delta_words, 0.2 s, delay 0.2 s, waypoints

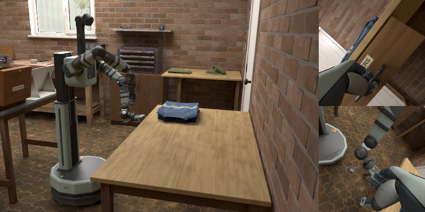R -208 544 2090, -8 92 -39, 20 40 89, 38, tips 13 14 105, 18 65 106, 3 65 106, -11 65 102. L -81 737 2167, 68 72 -16, -70 70 17, 0, tips 12 -37 103, 18 -41 105, 4 -38 102, -9 -36 101. Base. Camera 1438, 1 26 97, 100 -2 0

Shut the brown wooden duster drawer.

R right 0 open 1t500500500i500500500m500500500r500500500 L right 6 up 5 near 2 tipaway 0 open 1t507472484i498517490m499503498r499501499 B500501500
